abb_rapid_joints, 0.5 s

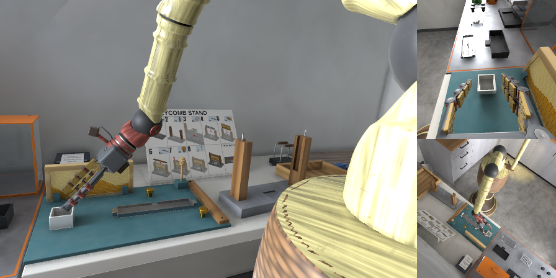R joints 4 47 29 79 81 42 38, 721 135 935, 28 64 -71, 92 -40 0, 76. Torso joints 387. Base. Camera 23 361 1272, 67 -70 -24, -71 -70 7
MoveAbsJ [4.2,46.7,28.5,78.5,81.1,42.2,37.9], vmax, fine, tool0;
g_MoveTo 76.5;
Set_torso [387.4];
Set_base [0.0,0.0,0.0];

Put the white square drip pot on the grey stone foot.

MoveAbsJ [3.0,50.7,29.1,75.2,83.3,41.6,36.4], vmax, fine, tool0;
Set_base [-0.1,0.0,0.0];
